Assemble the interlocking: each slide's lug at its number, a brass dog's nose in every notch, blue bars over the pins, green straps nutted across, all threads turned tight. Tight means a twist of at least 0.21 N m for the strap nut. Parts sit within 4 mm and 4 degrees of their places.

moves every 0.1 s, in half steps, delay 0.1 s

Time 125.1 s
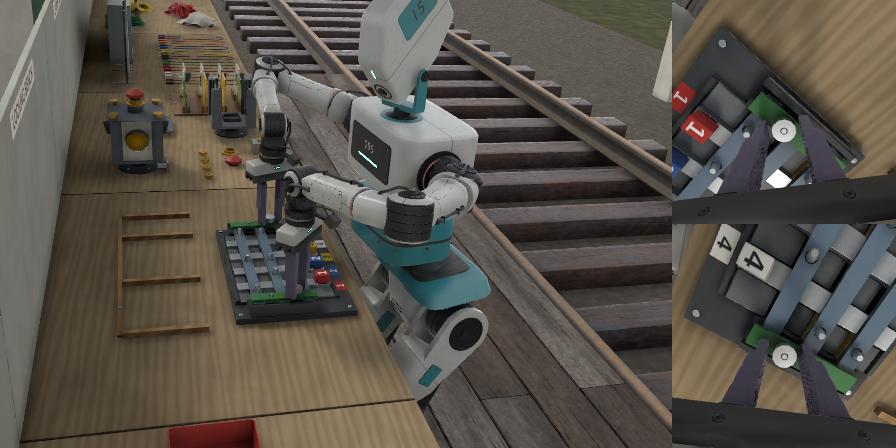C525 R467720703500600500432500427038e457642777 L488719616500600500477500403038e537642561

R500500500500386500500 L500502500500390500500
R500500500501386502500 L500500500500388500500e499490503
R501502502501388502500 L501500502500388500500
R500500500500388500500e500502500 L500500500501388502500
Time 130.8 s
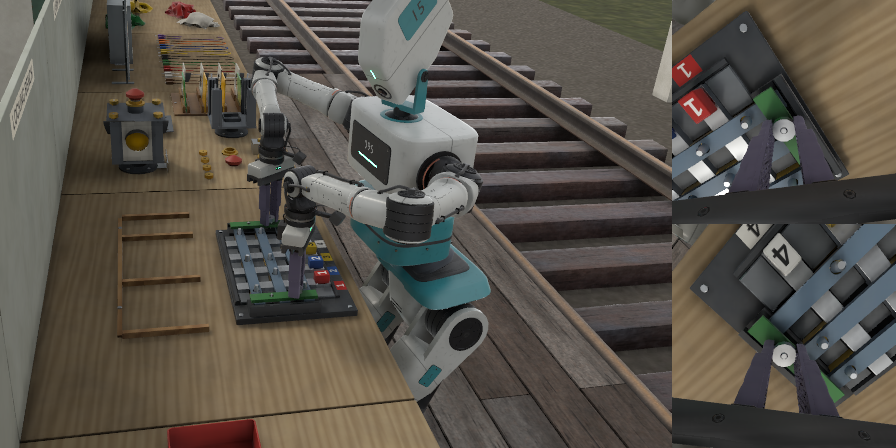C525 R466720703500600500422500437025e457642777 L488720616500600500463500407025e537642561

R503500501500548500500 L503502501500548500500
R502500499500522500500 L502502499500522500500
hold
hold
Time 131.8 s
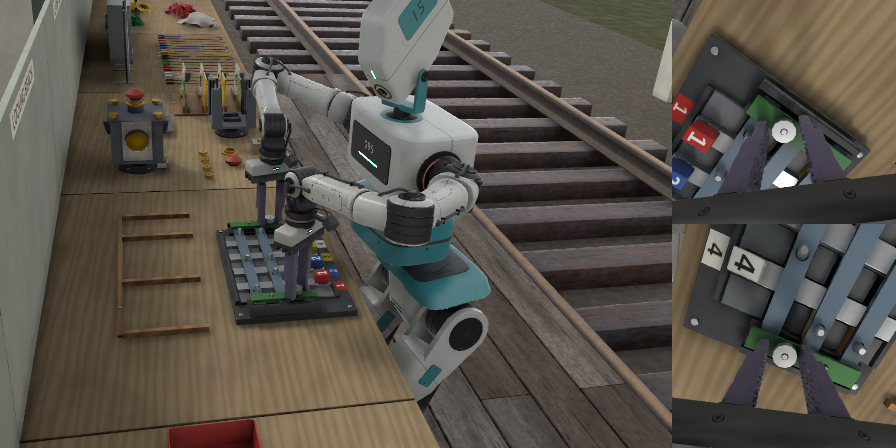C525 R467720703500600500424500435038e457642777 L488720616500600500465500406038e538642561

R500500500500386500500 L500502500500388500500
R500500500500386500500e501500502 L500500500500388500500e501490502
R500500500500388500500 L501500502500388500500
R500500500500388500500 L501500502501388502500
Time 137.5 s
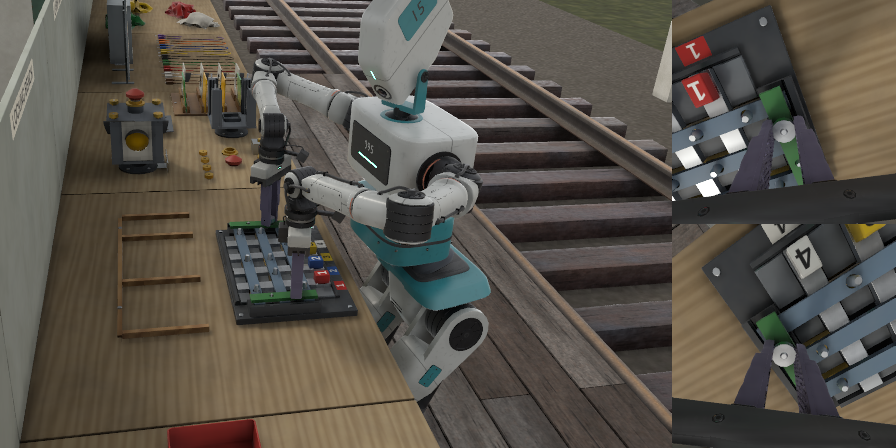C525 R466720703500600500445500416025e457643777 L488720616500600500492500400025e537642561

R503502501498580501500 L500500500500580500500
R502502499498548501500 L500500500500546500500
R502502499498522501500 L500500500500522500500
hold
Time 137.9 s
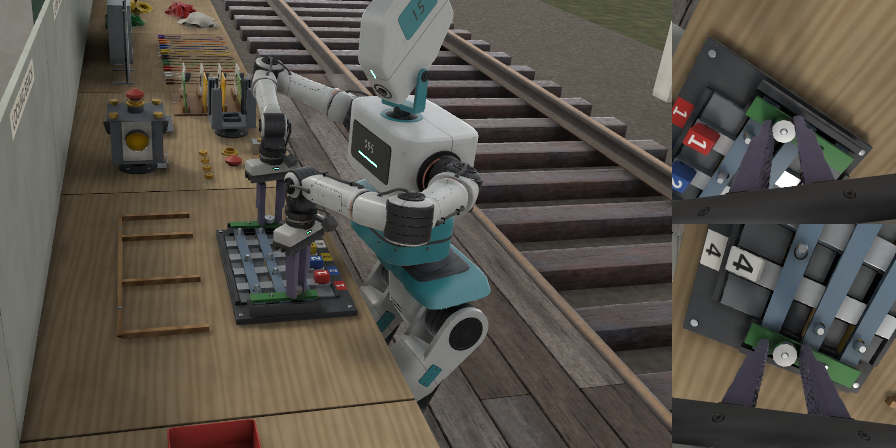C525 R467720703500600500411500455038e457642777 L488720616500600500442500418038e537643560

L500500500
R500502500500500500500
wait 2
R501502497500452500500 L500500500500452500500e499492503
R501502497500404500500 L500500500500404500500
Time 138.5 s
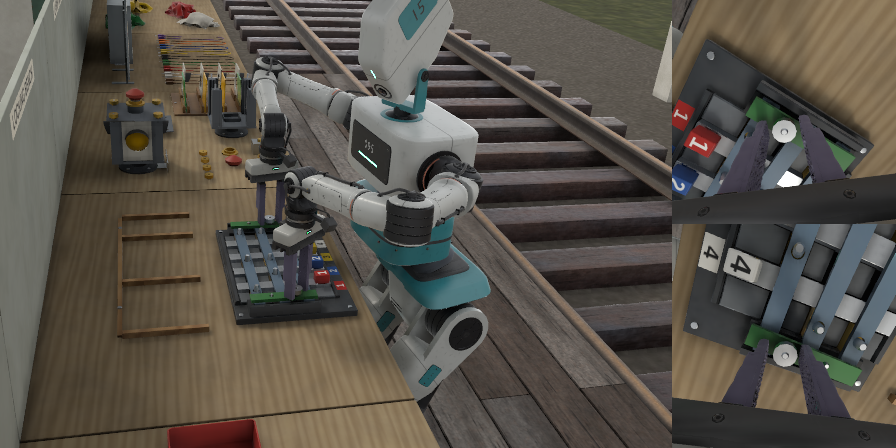C525 R467720703500600500418500443038e457642777 L488720616500600500455500411038e537643561

R498502501500388500500e501502502 L500500500500390500500
R498502501500386500500 L500500500500388500500
R500502500498386501500 L500500500500388500500e499490503
R500502500498386501500 L500500500500388500500
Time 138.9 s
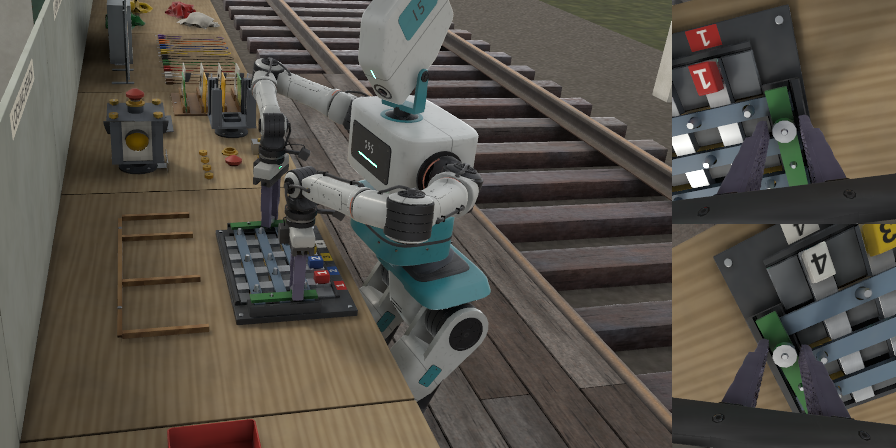C525 R467720703500600500489500401038e457643777 L488720616500600500537500407038e537641561

R498502501501386502500e499500498 L498500501501388502500
R500502500501388502500 L498500501501388502500e501490502
R499500498500388500500 L502500499500388500500
R500500500500388500500 L502500499502388499500
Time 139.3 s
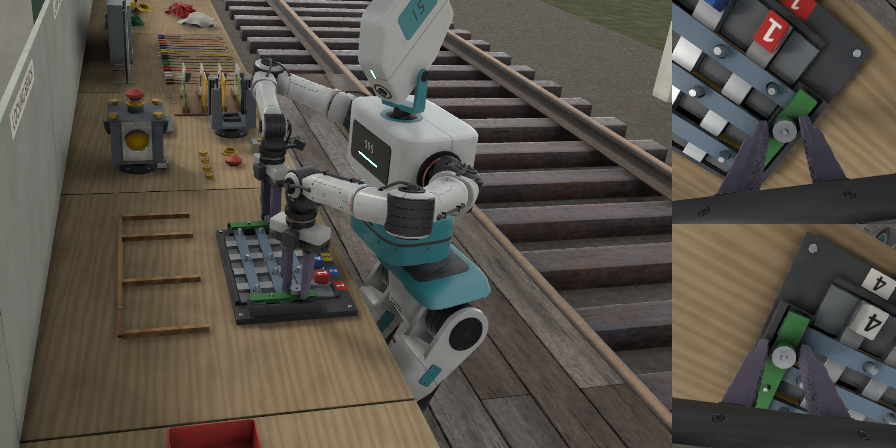C525 R467721703500600500561500420038e457643777 L488720616499600500591501458038e538640561

R502500499500386500500 L500502500502388499500e501492502
R507500501502378499500 L500500500500388500500
R513500503502368499500e500500500 L501498502500388500500
R501502502500372500500e501500502 L500500500500388500500e500488504
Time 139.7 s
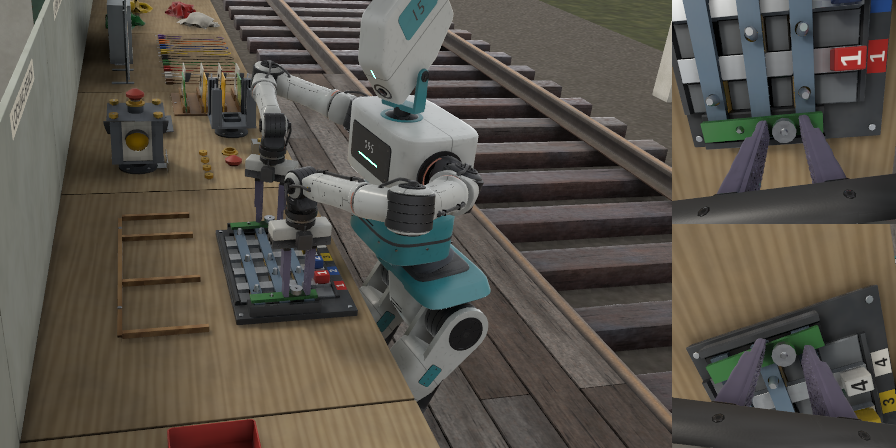C525 R467720703499600499600501501038e457644777 L488720616499600500586501550038e538638561

R499502503502378499500 L500502500500388500500
R499502503502382499500 L498500501502388499500
R500502500500384500500e500502500 L500500500502388499500e499490503
R500502500501386502500 L500500500500388500500
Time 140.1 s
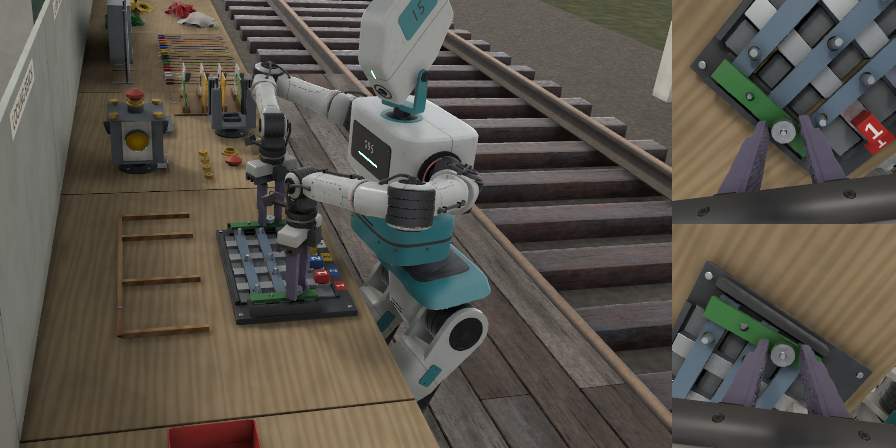C525 R467720703500600500562500579038e457645778 L488720616500600500518500598038e538636562

R498502501501386502500 L500500500500388500500
R498502501500386500500 L500500500500388500500e500488504
R498502501500386500500e501500502 L500500500502388499500
R498502501501386502500 L498498501502388499500
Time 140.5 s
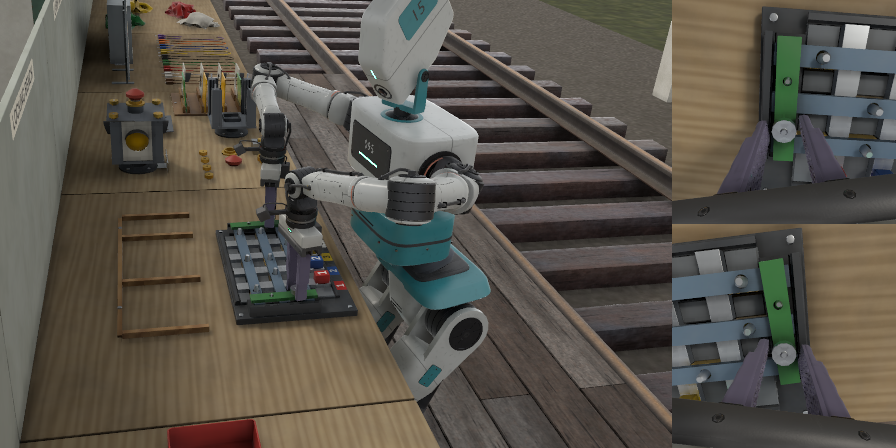C525 R467721703500600500480500598038e457646778 L488720616500600500438500578038e537633563

R499500498501386502500 L500500500500388500500
R500500500500388500500 L500500500500388500500e499484507
R500500500500388500500e501500502 L500500500500388500500
R502500499500390500490 L500500500500394500462
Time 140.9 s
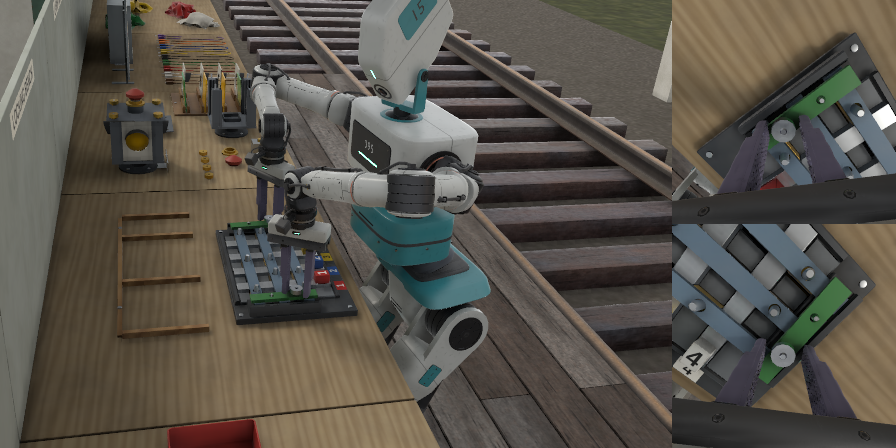C525 R466721703500600499415500553055e457647778 L488720616500600500400500504038e537630564

R504500500500408500490 L500500500501422502500
R506500499500430500490 L500498500501454502500
R507500501501446502460 L500500500500480500500
R504500500501454502460 L500500500500494500500
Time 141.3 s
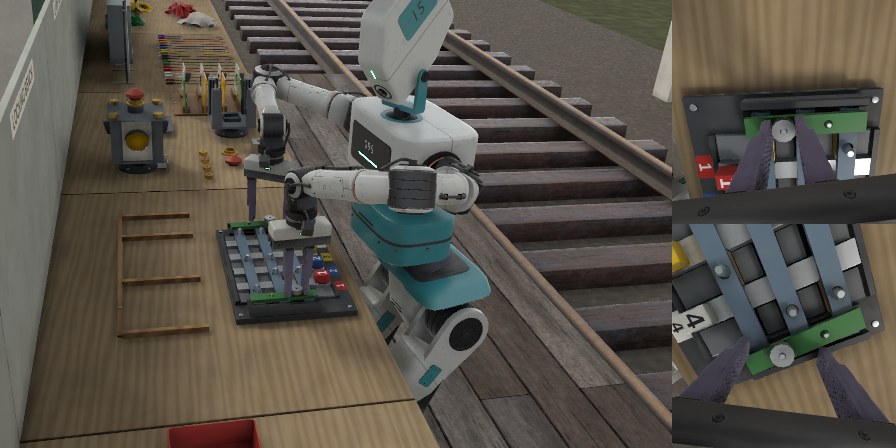C525 R466721703500600499404500527085e457647778 L488720616499600500407500464026e538630564

R504500500502456499460
R504500500502458499460
R504500500500458500460
hold
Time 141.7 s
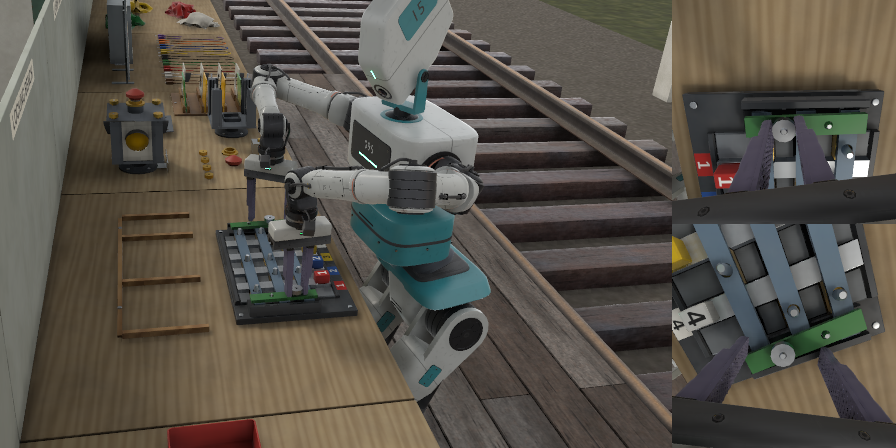C525 R466720703500600499403500524079e457647778 L488720616499600500407499464026e538630564

R503504501501462502460
R499502498501476502460
R500502500502486499460
R500502500500492500460
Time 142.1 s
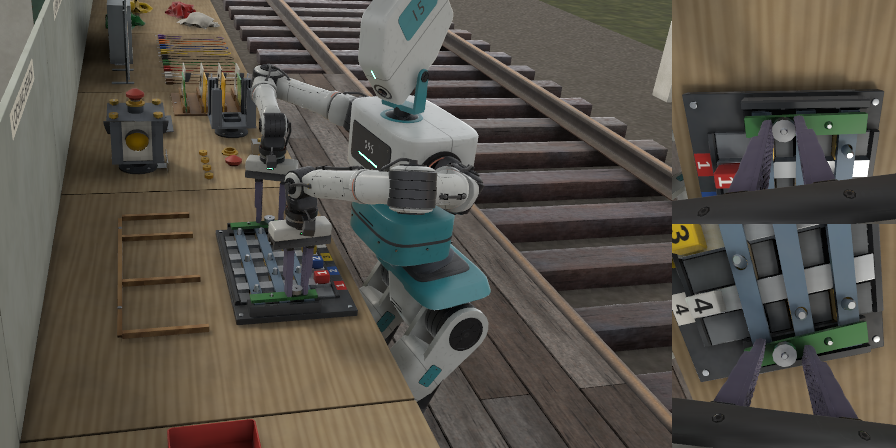C525 R467720703500600500400500510027e457647778 L488720616499600500407499464026e538630564

R500502500500496500473
R500500500500502500500
hold
hold
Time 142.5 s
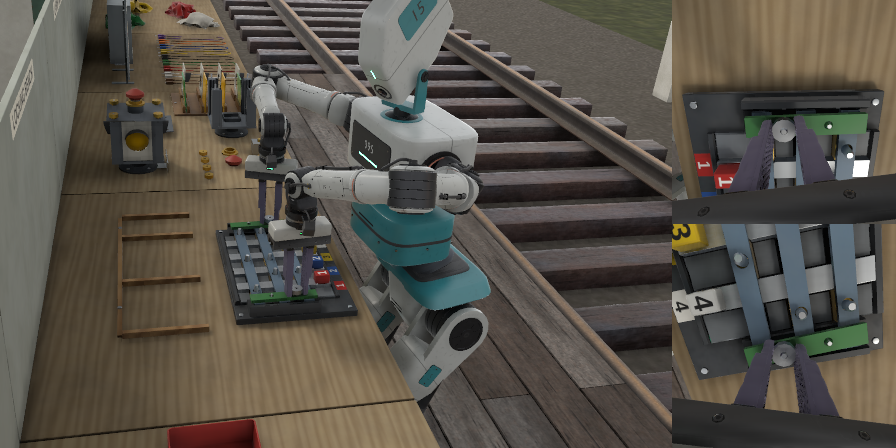C525 R466720703500600500400500510025e457647778 L488720616499600500407499464026e538630564

hold
hold
R500500500500500500513 L500500500500500500512
hold
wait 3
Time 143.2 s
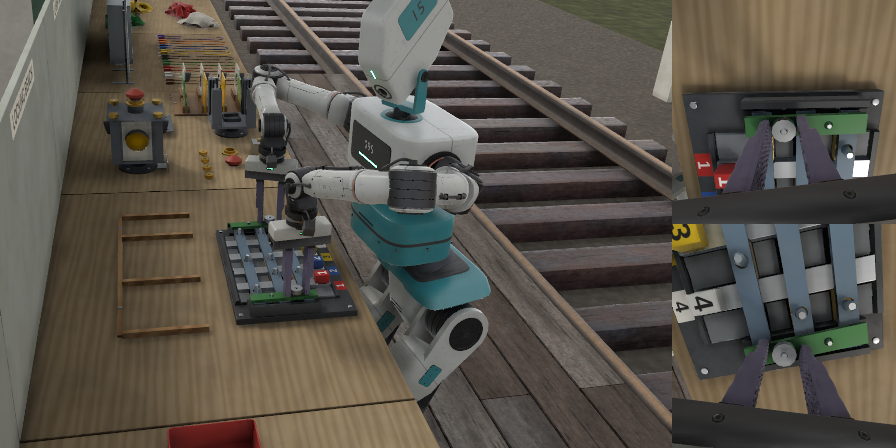C525 R467720703500600500400500510038e457647778 L488720616499600500407499464038e538630564

hold
R500498500 L500498500
R500494500 L500496500
R500494500500500500462 L500496500500500500462
hold
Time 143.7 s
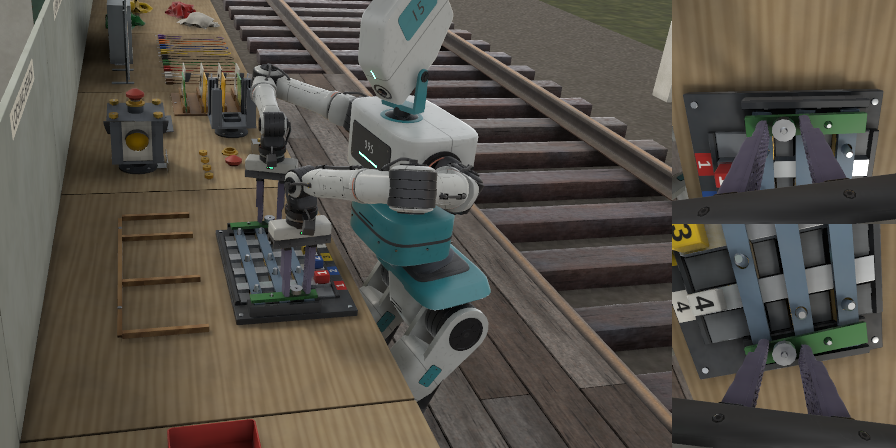C525 R467719703500600500400500510038e457647778 L488719616499600500407499464038e538630564

hold
hold
hold
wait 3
R500500500500548500500 L500500500500544500500
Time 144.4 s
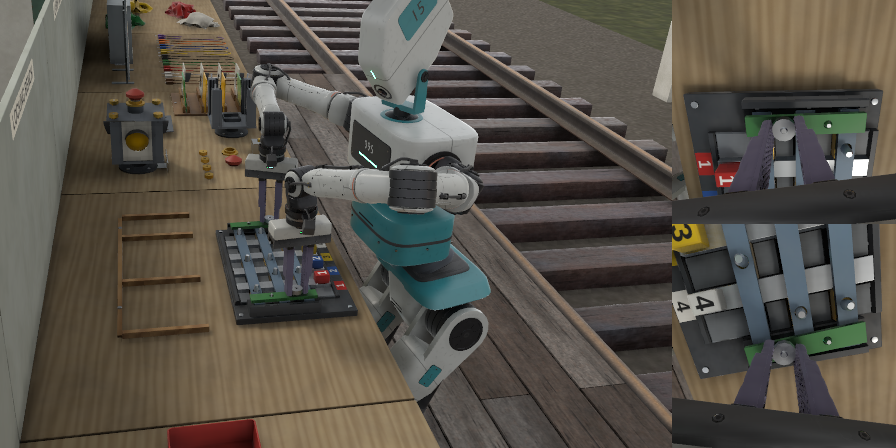C525 R466719703500600500400500510025e457647778 L488719616499600500407499464026e538629564

R500500500500594500500 L500500500500588500500
R500500500500610500500e500494500 L500500500500602500500e500510496
R500500500500612500500 L500500500498602501500
R500500500500612500500 L500500500498604501500
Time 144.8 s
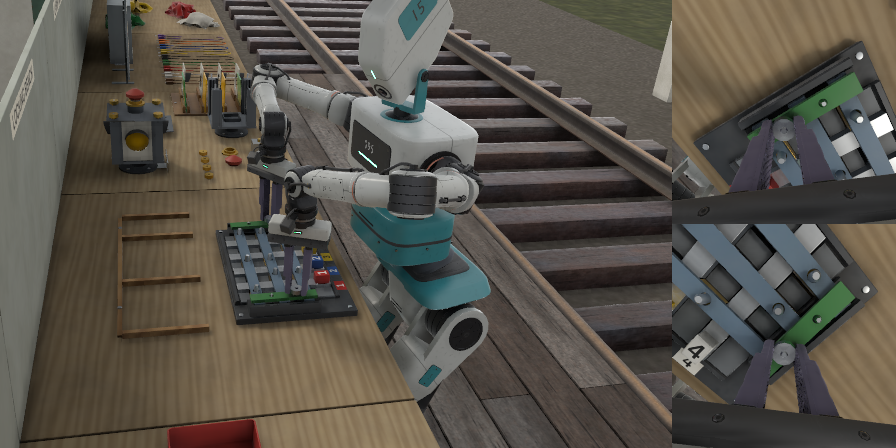C525 R467719703500600500436500577025e457647778 L488719616500600500406499534025e538632563

R498500501500612500500e501496502 L498500501498604501500e502510495
R498500501499612498500 L498500501498604501500
R498500501499612498500 L498500501498604501500e501506497
R498500501500612500500e501494502 L498500501498604501500
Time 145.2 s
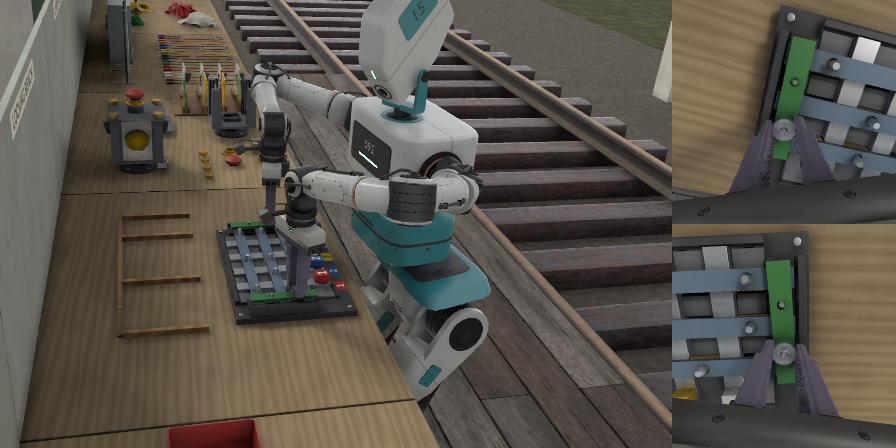C525 R467719703500600500516500599025e457646777 L488719616500600500459500591025e538635562

R498500501500612500500 L498500501498604501500
R498500501500612500500 L498500501499604503500
R499500503500612500500e501494502 L498500501499602503500e503508496
R499500503500612500500 L498500501498602501500
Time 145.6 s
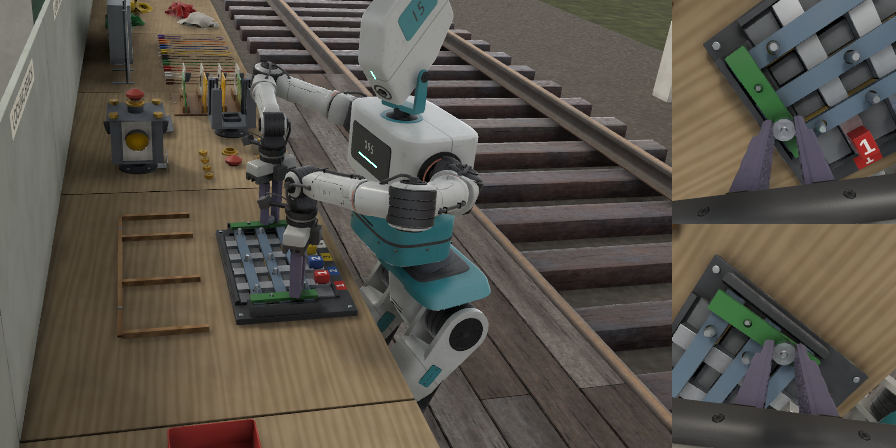C525 R467720703500600500585500553025e457645777 L488719616500600500536500593025e538637562

R499500503500610500500 L498500501498604501500
R499500503500610500500e504494503 L498500501499604503500e499506498
R499500503500612500500 L498500501499604503500
R499500503500612500500 L499500503499604503500
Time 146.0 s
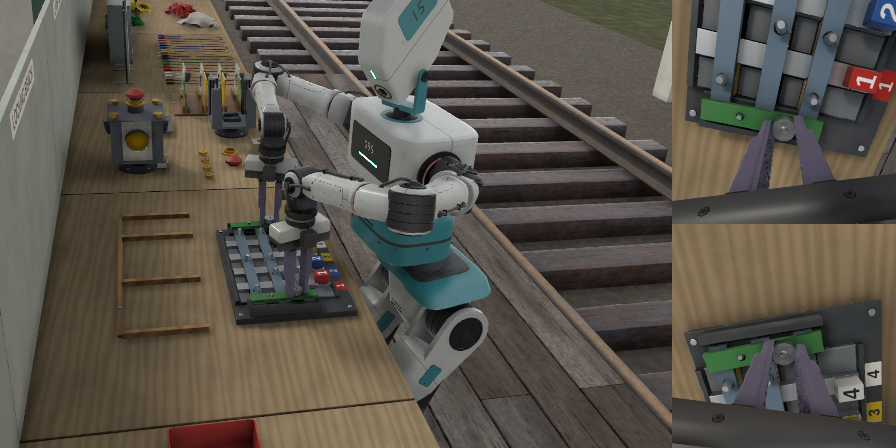C525 R466720703500600500598500482025e457644777 L488719616500600500587500549025e538638561

R501500502500612500500e504494503 L499500503499604503500e499506498
R501500502500612500500 L499500503499604503500
R501500502500608500500 L499500503499600503500
R501500502500590500500 L499500503501584502500e500502500
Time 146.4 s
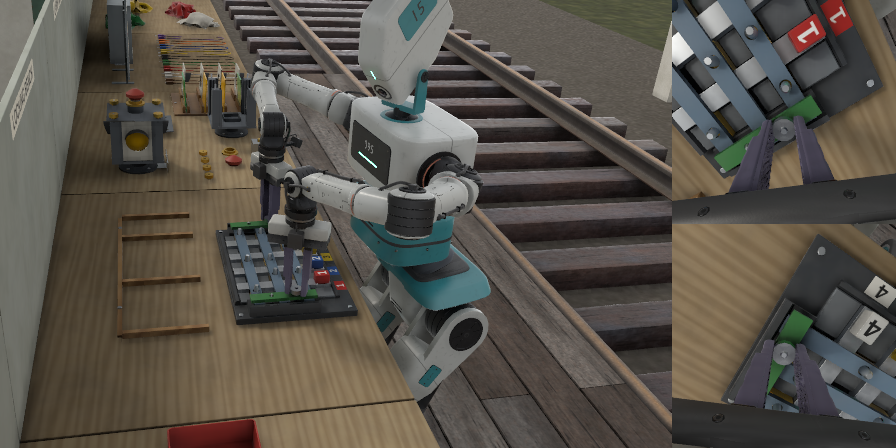C525 R466720703500600500543500409025e457643777 L488719616500600500593500464025e538641561

R501500502500568500500 L499500503501562502500
R501500502500538500500 L499500503501536502500
R501500502500516500500
hold
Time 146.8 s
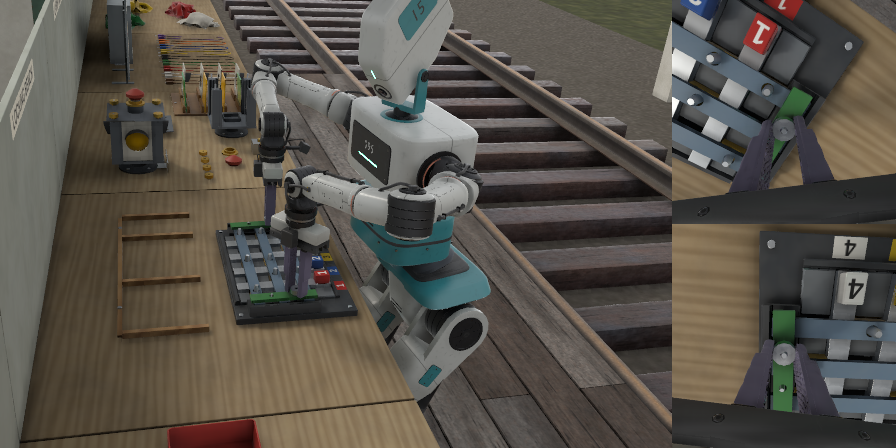C525 R466720703500600500513500401025e457643777 L488719616500600500579501439025e538641561

hold
R501500502500502500513 L499500503500502500513
hold
hold
hold
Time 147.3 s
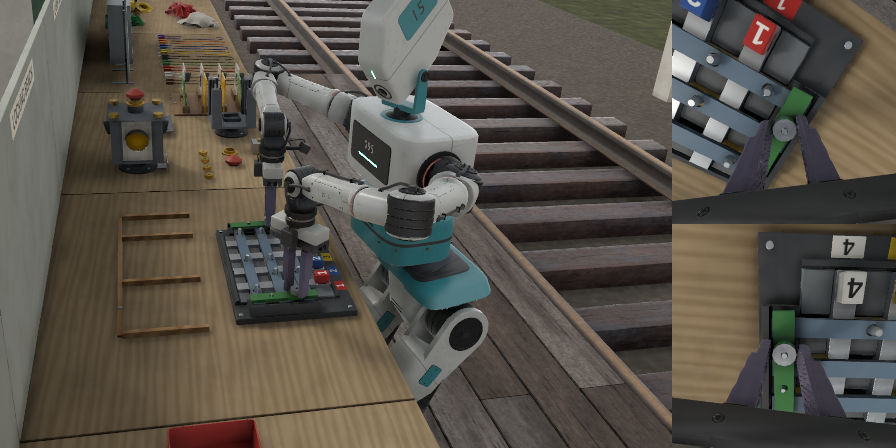C525 R467720703500600500512500401038e457643777 L488719616499600500579501438038e538641561

R499496498 L502498499
R499480498 L502482499
R500460500 L501460497
R500436504e512472510 L502436495
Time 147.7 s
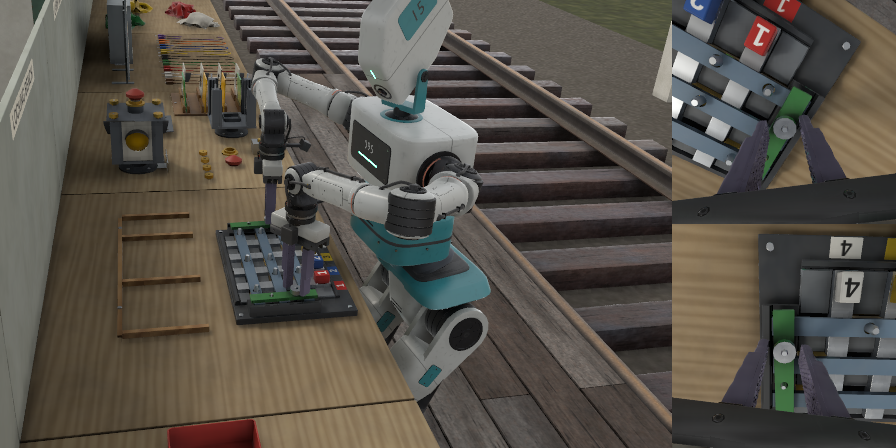C525 R467717703500600500512500401038e457643777 L488717616499600500579501438038e538640561

R497418513e519464515 L503418487
R491414531e529474535 L509414469
R488418551e537490551 L514418448
R486432565e542504557 L515432436
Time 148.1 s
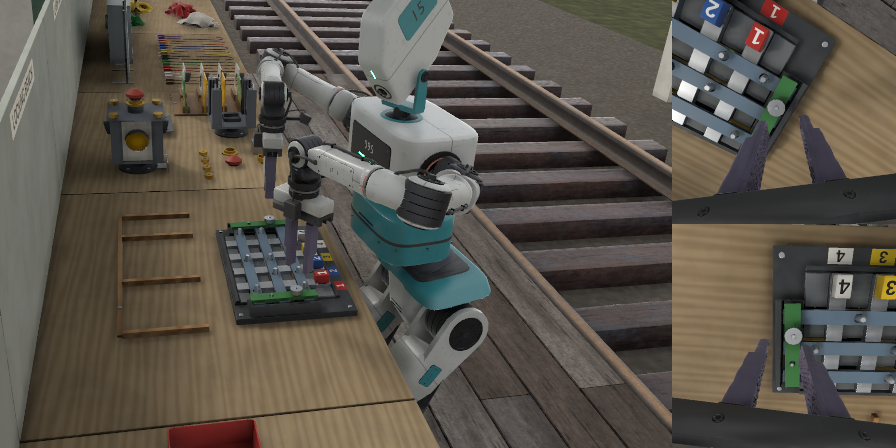C525 R465699708499600499512499401038e462637782 L489699611499600500579501438038e543634560

R484448569e543510554 L517448433
R485468555 L515468445
R490484539 L508482462
R495494521 L503494480
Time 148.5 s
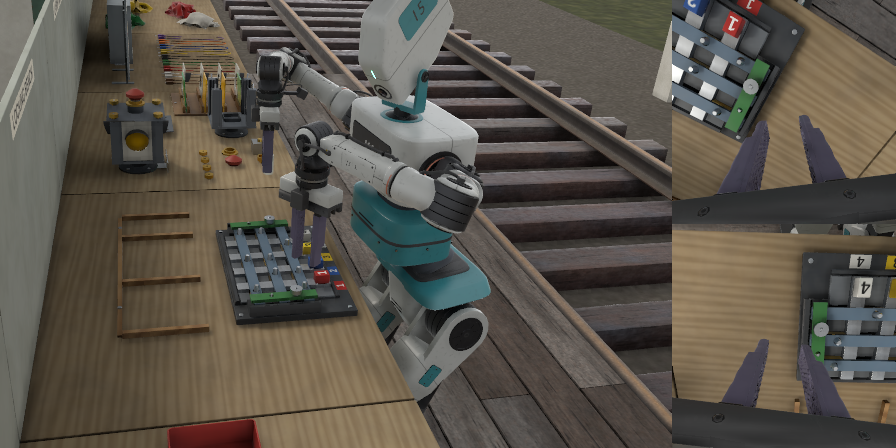C525 R462689721500600499512499401038e471638794 L492689598499600501579501438038e554633557

hold
L500500500
hold
hold
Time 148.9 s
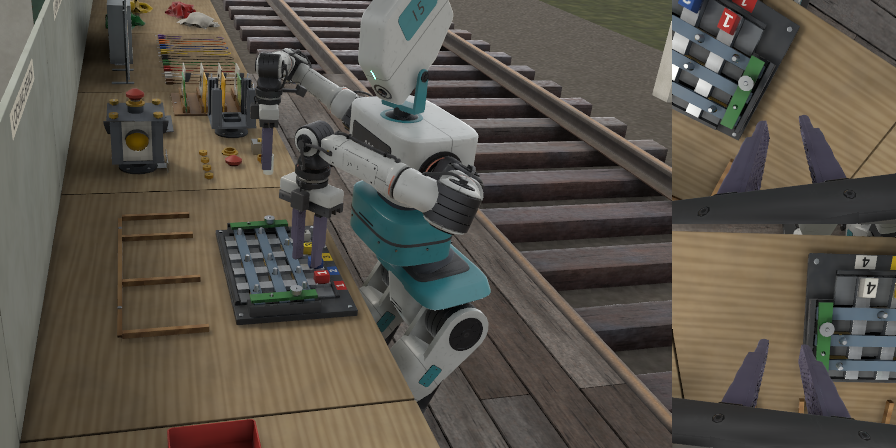C525 R462688723500600500512500401038e472639795 L493688597500600500579501438038e555633557

hold
hold
hold
hold
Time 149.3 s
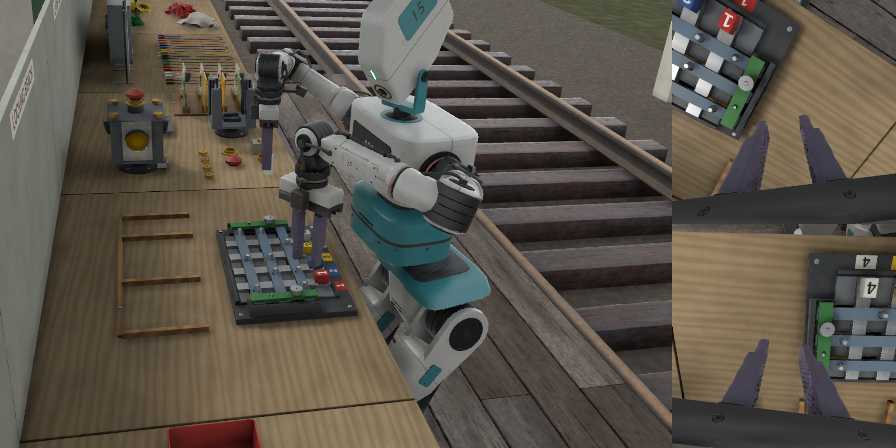C525 R462688723500600500512500401038e472639795 L493688597500600500579501438038e555633557

hold
hold
hold
hold
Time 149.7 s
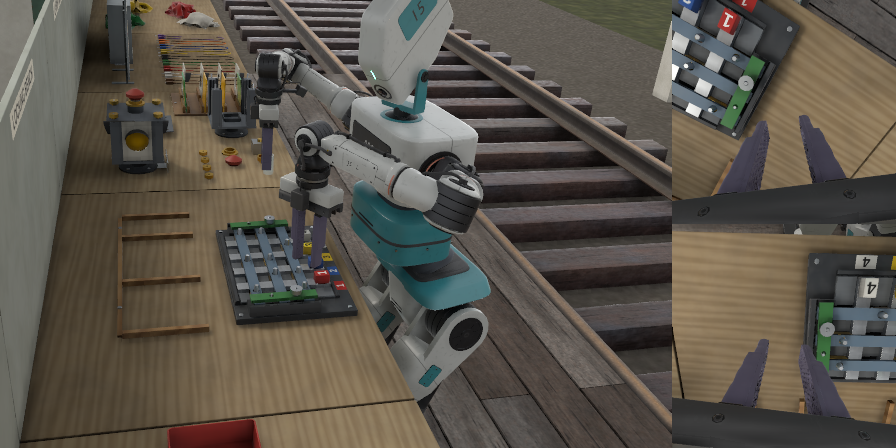C525 R462688723500600500512500401038e472639795 L493688597500600500579501438038e555633557

done
